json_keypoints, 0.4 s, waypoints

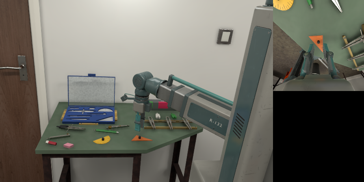R 435 381 67, 0 0 -100, 84 -53 0, 27. Camera -549 519 630, 93 -11 -36, -9 -99 6
{"arm": {"points": [434.9, 380.1, 186.9, 414.8, 393.2, 66.9, 454.7, 368.0, 66.8]}}

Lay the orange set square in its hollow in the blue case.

{"arm": {"points": [432.3, 375.9, 142.2, 411.9, 388.4, 22.2, 452.1, 363.7, 22.1]}}
